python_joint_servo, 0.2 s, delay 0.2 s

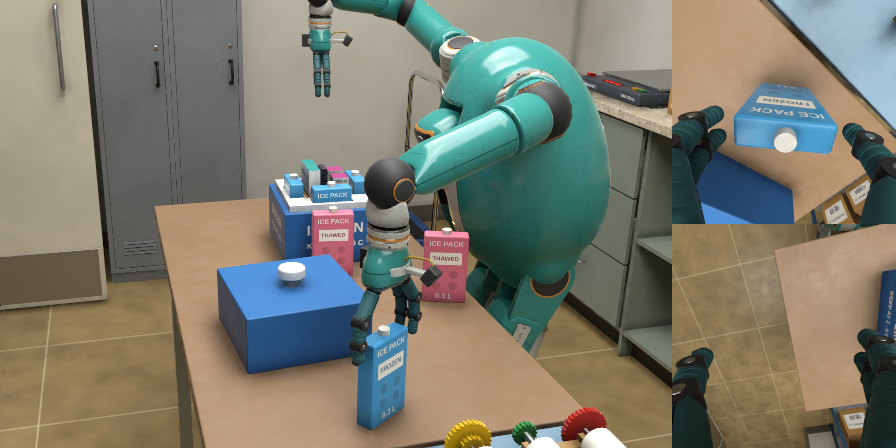R joints 87 102 -58 111 110 -99 -56, 371 -400 1096, 0 0 -100, 0 100 0, 126, tips 0 -75 146, 12 74 147, -12 74 147. L joints 72 97 -83 60 -67 75 23, 389 683 933, 1 0 -100, 69 72 1, 108, tips 0 63 146, 12 -62 146, -12 -62 147. Torso joints 472. Base. Camera 597 1744 1504, -12 -93 -34, -99 12 1
right.servo_j([1.521, 1.784, -1.018, 1.944, 1.928, -1.721, -0.984])
right.gripper.move(0.126)
right.move_thumb(0.000, -0.075, 0.146)
right.move_index(0.012, 0.074, 0.147)
right.move_middle(-0.012, 0.074, 0.147)
left.servo_j([1.258, 1.697, -1.447, 1.052, -1.168, 1.307, 0.408])
left.gripper.move(0.108)
left.move_thumb(0.000, 0.063, 0.146)
left.move_index(0.012, -0.062, 0.146)
left.move_middle(-0.012, -0.062, 0.147)
torso.move(0.472)
base.move(0.000, 0.000, 0.000)

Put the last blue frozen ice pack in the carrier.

left.servo_j([1.254, 1.706, -1.442, 1.066, -1.169, 1.300, 0.360])
left.move_thumb(0.000, 0.064, 0.145)
left.move_index(0.012, -0.062, 0.147)
